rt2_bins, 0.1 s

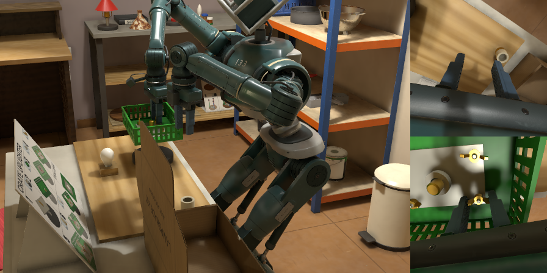R 381 -48 883, 2 0 -100, 13 -99 1, 31. L 382 270 971, 0 -1 -100, -27 96 -1, 44. Base. Camera 783 1568 1522, -31 -87 -39, -94 34 0

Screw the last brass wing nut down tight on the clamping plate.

0 128 128 128 128 128 128 208 128 128 128 128 128 128 154 128 128 128
